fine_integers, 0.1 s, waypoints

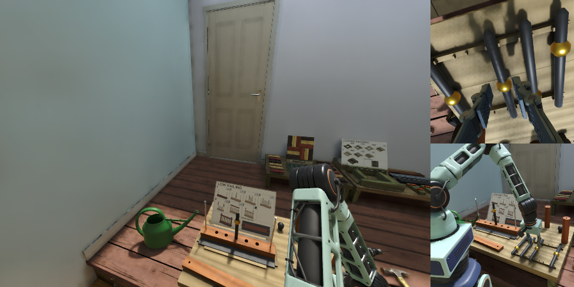R 288 -374 282, 29 -12 -95, 40 91 0, 36. Base. Camera 12 125 1066, 93 -11 -34, -12 -99 0
28812,-37436,28221,5832,27625,-883,3616,0,0,0

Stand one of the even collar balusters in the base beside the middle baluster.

28812,-37436,26221,5848,27622,-880,3616,14,0,0
